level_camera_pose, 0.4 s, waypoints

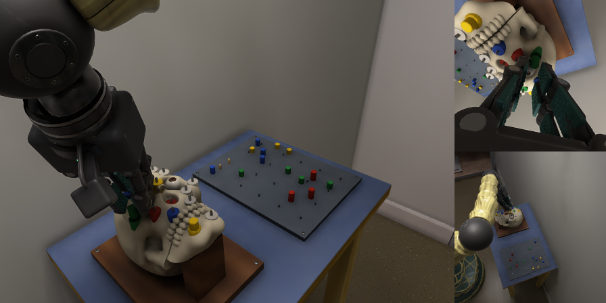R -129 248 310, 1 91 42, -100 0 3, 17. Camera 414, -3 54 84, 100 5 0
R468562328501591542400500503017

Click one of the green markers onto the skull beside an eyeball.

R468560328501591542400500503017
